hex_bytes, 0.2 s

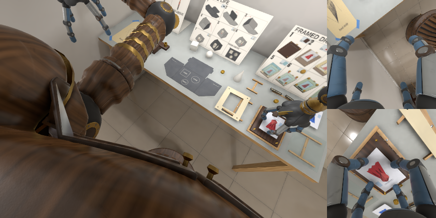R 592 679 238, 0 100 0, 63 0 78, 110, tips 0 -63 178, 49 0 179, 0 67 179, -48 0 179. L -359 407 643, 0 100 0, 89 0 -45, 195, tips 0 110 179, 110 0 179, 0 -110 179, -110 0 179. Base. Camera 724, 0 90 43, 100 0 0

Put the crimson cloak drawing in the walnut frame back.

7FA802836800800800832800800800800800800800800800800800800800800800800800800000800800800800800800800800800800800800800800800
